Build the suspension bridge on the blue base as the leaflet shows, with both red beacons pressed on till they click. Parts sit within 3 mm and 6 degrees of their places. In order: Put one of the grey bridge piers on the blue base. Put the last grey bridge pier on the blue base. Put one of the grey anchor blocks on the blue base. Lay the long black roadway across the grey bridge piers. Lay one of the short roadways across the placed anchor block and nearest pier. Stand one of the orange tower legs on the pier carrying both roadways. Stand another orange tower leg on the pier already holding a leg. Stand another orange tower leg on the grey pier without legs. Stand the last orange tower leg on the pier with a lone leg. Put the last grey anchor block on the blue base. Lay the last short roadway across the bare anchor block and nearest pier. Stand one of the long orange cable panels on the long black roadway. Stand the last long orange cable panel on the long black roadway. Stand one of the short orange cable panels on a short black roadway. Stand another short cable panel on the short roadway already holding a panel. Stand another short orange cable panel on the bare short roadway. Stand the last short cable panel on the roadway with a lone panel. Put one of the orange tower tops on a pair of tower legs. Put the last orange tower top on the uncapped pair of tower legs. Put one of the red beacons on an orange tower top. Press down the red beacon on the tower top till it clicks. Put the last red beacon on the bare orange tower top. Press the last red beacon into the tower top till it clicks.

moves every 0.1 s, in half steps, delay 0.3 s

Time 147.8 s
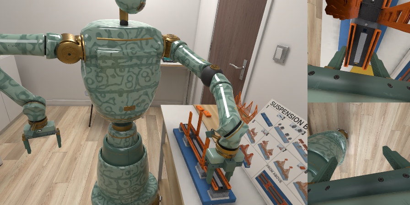C526 R383650419500600500409500459110e342536418 L562633369500600500599500515057e564560440

L498506502
L500506500
L500506500
L500504500
L500504500
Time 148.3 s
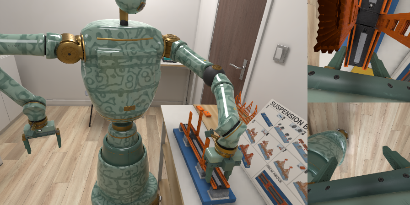C526 R383650419500600500409500459110e342536418 L562634371500600500599500516057e565561441

L500506500
L500506502
hold
hold
hold
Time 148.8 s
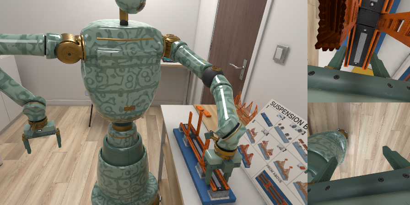C526 R383650419500600500409500459110e342536418 L562636371500600500599500515057e564562441

L500502500500500500511
hold
L500500500
L500480500
L500454500
L500422500e525452504
